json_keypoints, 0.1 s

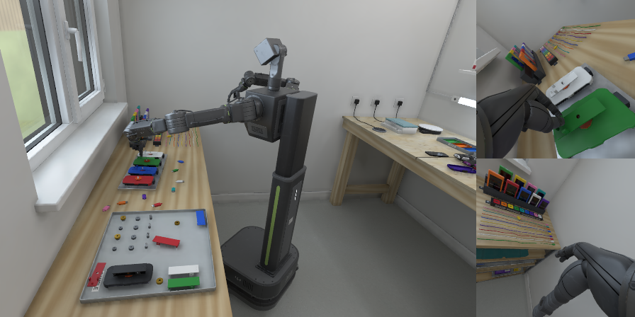R 481 -266 1083, 0 -1 -100, 100 0 0, 81, tips 13 -11 103, 20 90 104, 5 89 105, -8 34 55, -18 33 50. L 585 416 868, -2 -3 -100, -75 66 0, 0, tips 13 -34 104, 14 -45 106, 5 -38 52, -9 -36 47, -18 -35 43. Base. Camera -624 1253 1525, 51 -75 -42, -80 -59 8
{"right": {"points": [481.0, -265.1, 1203.0, 430.6, -266.2, 1083.0, 531.2, -265.8, 1082.9], "thumb": [12.7, -10.7, 103.2], "index": [20.0, 89.6, 103.9], "middle": [5.1, 89.1, 105.0], "ring": [-8.0, 34.2, 55.2], "little": [-18.0, 32.9, 50.1]}, "left": {"points": [587.7, 418.9, 987.5, 577.4, 422.3, 867.5, 592.4, 409.1, 867.6], "thumb": [13.2, -34.0, 104.5], "index": [14.0, -44.9, 105.5], "middle": [5.3, -38.1, 52.4], "ring": [-8.7, -36.3, 46.9], "little": [-18.4, -34.7, 42.6]}, "base": [0.0, 0.0, 0.000]}

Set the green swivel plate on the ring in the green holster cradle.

{"right": {"points": [481.0, -265.2, 1203.0, 430.8, -266.2, 1083.0, 530.9, -265.9, 1082.9], "thumb": [12.7, -10.8, 103.3], "middle": [5.0, 89.3, 104.9], "ring": [-8.0, 34.4, 54.5], "little": [-17.9, 32.9, 49.6]}, "left": {"points": [587.6, 418.6, 984.1, 577.6, 422.3, 864.1, 592.5, 409.0, 864.2], "thumb": [15.5, -45.0, 100.5], "index": [15.8, -34.5, 101.0], "middle": [5.3, -38.1, 52.3], "ring": [-8.8, -36.5, 46.8], "little": [-18.1, -34.7, 42.6]}}
